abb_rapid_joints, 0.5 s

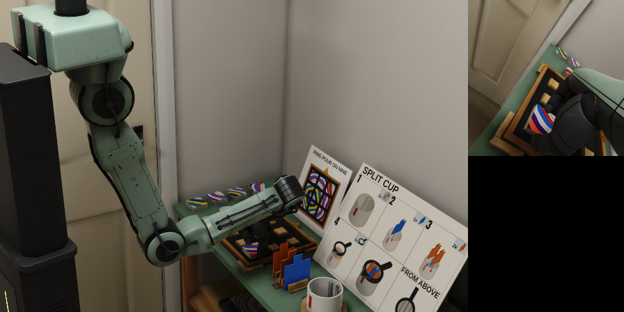R joints 14 11 96 39 -107 -84, 515 17 835, -1 1 -100, 14 99 1, 26, tips 20 25 148, 20 86 150, 8 54 76, -13 51 68. Torso joints 679. Camera -564 -1308 1962, 54 71 -44, 80 -60 1
MoveAbsJ [14.1,10.9,95.7,39.4,-107.0,-84.1], vmax, fine, tool0;
g_MoveTo 26.2;
Set_thumb [19.7,24.6,148.3];
Set_index [19.7,86.0,149.5];
Set_middle [7.9,53.8,75.9];
Set_ring [-13.4,50.7,67.5];
Set_torso [679.5];

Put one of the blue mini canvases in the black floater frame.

MoveAbsJ [14.1,10.8,95.5,39.5,-106.8,-84.3], vmax, fine, tool0;
g_MoveTo 29.0;
Set_thumb [19.7,22.3,148.4];
Set_index [19.5,88.0,149.7];
Set_ring [-13.4,49.9,67.5];
